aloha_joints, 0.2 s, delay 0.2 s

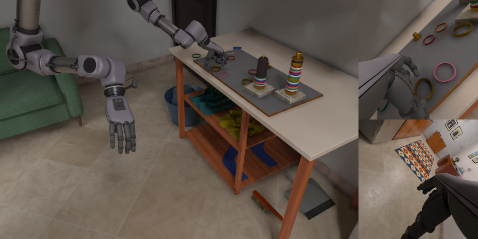R joints -28 12 126 158 72 -147, 299 -288 766, -8 -23 -97, 89 -46 3, 96, tips 15 -12 123, 26 105 124, 5 106 125, -16 106 122, -40 102 103. L joints -33 20 100 -22 -48 75, 257 448 692, 0 1 -100, -66 -75 -1, 32, tips 15 -14 110, 24 -78 112, 5 -43 74, -11 -40 66, -27 -38 59. Torso joints 468. Base. Camera 855 -779 1363, -45 66 -59, 84 54 -4
[-0.583, 0.344, 1.739, -0.384, -0.843, 1.307, 0.33, 0.015, -0.014, 0.110, 0.024, -0.078, 0.112, 0.005, -0.043, 0.074, -0.011, -0.040, 0.066, -0.027, -0.038, 0.059, -0.487, 0.204, 2.197, 2.751, 1.257, -2.563, 1.00, 0.015, -0.012, 0.123, 0.026, 0.105, 0.124, 0.005, 0.106, 0.125, -0.016, 0.106, 0.122, -0.040, 0.102, 0.103, 0.468, 0.000, 0.000, 0.000]

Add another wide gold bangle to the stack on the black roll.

[-0.556, 0.323, 1.659, -0.415, -0.788, 1.322, 0.33, 0.015, -0.014, 0.111, 0.023, -0.078, 0.112, 0.005, -0.043, 0.074, -0.011, -0.040, 0.066, -0.027, -0.038, 0.059, -0.488, 0.203, 2.197, 2.751, 1.257, -2.563, 1.00, 0.015, -0.012, 0.123, 0.026, 0.105, 0.124, 0.005, 0.106, 0.125, -0.016, 0.106, 0.122, -0.040, 0.102, 0.103, 0.468, 0.000, 0.000, 0.000]
